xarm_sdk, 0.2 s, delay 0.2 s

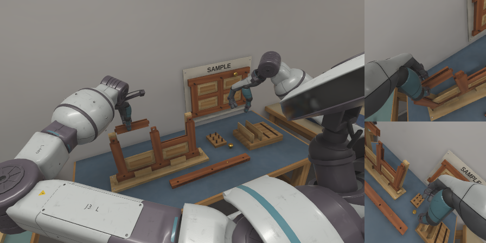R 707 -203 1135, 0 0 -100, 95 30 0, 50, tips 21 23 153, 34 93 155, 9 93 154. L 823 336 1130, 0 0 -100, -100 0 0, 17, tips 22 -38 153, 33 -76 154, 10 -75 154. Base. Camera -65 369 1610, 82 -28 -50, -37 -93 -9
right.set_servo_cartesian([706.6, -203.1, 1134.6, 180.0, 0.2, 107.8])
right.set_gripper_position(358)
right.move_thumb(21.4, 22.6, 153.4)
right.move_index(33.8, 93.3, 154.7)
right.move_middle(9.4, 93.1, 154.5)
left.set_servo_cartesian([822.8, 335.7, 1129.5, 179.9, 0.1, -89.8])
left.set_gripper_position(120)
left.move_thumb(21.5, -38.0, 152.8)
left.move_index(33.2, -75.5, 154.4)
left.move_middle(9.6, -74.9, 154.0)
base.move(0.0, 0.0, 0.0)

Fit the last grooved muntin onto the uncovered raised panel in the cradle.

right.set_servo_cartesian([706.5, -203.1, 1134.6, 180.0, 0.2, 107.8])
right.set_gripper_position(361)
right.move_thumb(21.7, 22.6, 153.4)
right.move_index(33.7, 92.7, 154.7)
right.move_middle(9.4, 92.4, 154.4)
left.set_servo_cartesian([824.1, 336.7, 1117.1, 180.0, -0.9, -91.3])
left.set_gripper_position(14)
left.move_thumb(23.5, -55.0, 147.9)
left.move_index(31.8, -66.2, 151.5)
left.move_middle(8.8, -66.7, 150.5)
base.move(0.0, -0.2, 0.0)
